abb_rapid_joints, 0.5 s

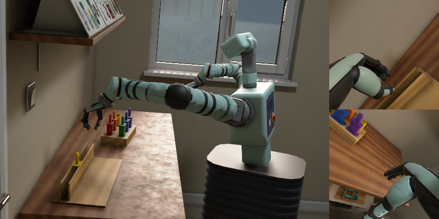R joints 71 89 -42 144 102 -100 106, 407 -229 165, 0 0 -100, 100 0 0, 81, tips 13 -10 103, 18 89 104, 3 90 105. L joints 101 90 -92 94 96 -66 67, 588 423 163, 1 1 -100, -96 -28 -1, 18, tips 12 -24 104, 20 -54 105, 6 -54 105. Torso joints 210. Base. Camera -236 1847 691, 33 -91 -26, -93 -36 8
T_ROB_R: MoveAbsJ [70.8,89.2,-41.5,143.7,102.4,-99.6,106.0], vmax, fine, tool0;
T_ROB_R: g_MoveTo 80.6;
T_ROB_R: Set_thumb [12.6,-10.4,103.3];
T_ROB_R: Set_index [17.8,89.0,104.3];
T_ROB_R: Set_middle [3.4,89.6,105.3];
T_ROB_L: MoveAbsJ [101.3,89.9,-91.6,93.8,96.2,-65.8,67.2], vmax, fine, tool0;
T_ROB_L: g_MoveTo 17.5;
T_ROB_L: Set_thumb [12.3,-24.3,104.1];
T_ROB_L: Set_index [19.8,-54.5,105.3];
T_ROB_L: Set_middle [5.6,-54.5,105.3];
Set_torso [209.6];
Set_base [0.0,0.0,0.0];

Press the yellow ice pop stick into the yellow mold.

T_ROB_R: MoveAbsJ [70.8,89.2,-41.6,143.7,102.4,-99.7,106.0], vmax, fine, tool0;
T_ROB_R: Set_thumb [12.6,-10.3,103.3];
T_ROB_L: MoveAbsJ [93.5,97.8,-89.6,82.3,105.8,-58.1,43.5], vmax, fine, tool0;
T_ROB_L: g_MoveTo 17.2;
T_ROB_L: Set_thumb [12.4,-23.6,104.2];
T_ROB_L: Set_index [19.8,-54.5,105.2];
T_ROB_L: Set_middle [5.6,-54.5,105.2];
